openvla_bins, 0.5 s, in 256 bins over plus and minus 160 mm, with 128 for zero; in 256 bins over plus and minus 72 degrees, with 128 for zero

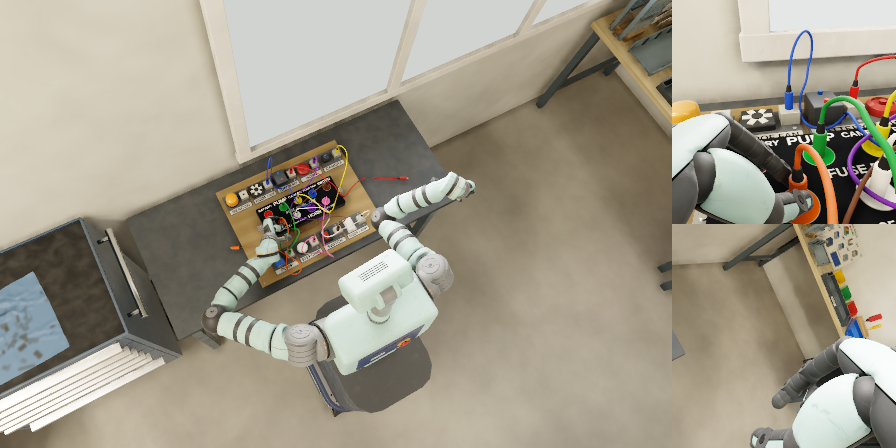R 461 -95 1809, 8 52 85, 79 -56 26, 11, tips 13 23 104, 13 55 105, 5 37 62. L -210 -9 1910, 46 -19 87, 64 75 -18, 0, tips 16 -32 104, 14 -50 106, 6 -38 52. Base. Camera 2694, 7 -33 -94

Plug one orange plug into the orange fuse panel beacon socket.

128 128 128 128 128 128 33 128 128 128 128 128 128 128 128 128 128 129 129 128 128 128 0 128 129 129 128 128 128 128 128 128 128 128 128
